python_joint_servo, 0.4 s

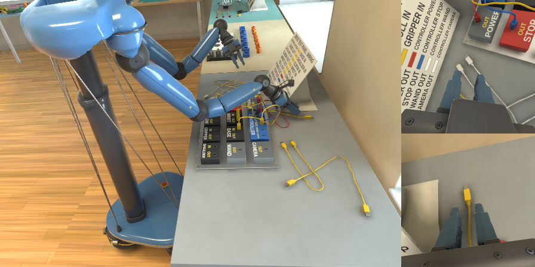R joints -8 30 74 -23 -62 -150, 761 -202 55, 69 -25 -67, -34 -94 0, 25. L joints 5 32 101 37 -112 -89, 621 139 179, 27 -53 -80, -91 12 -39, 25. Torso joints 617. Base. Camera 79 -1185 807, 17 78 -60, 96 -27 -9
right.servo_j([-0.134, 0.524, 1.292, -0.400, -1.081, -2.611])
right.gripper.move(0.025)
left.servo_j([0.090, 0.552, 1.761, 0.645, -1.955, -1.547])
left.gripper.move(0.025)
torso.move(0.617)
base.move(0.000, 0.000, 0.000)

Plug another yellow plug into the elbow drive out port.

right.servo_j([-0.131, 0.529, 1.264, -0.402, -1.055, -2.603])
left.servo_j([0.090, 0.552, 1.759, 0.644, -1.954, -1.548])
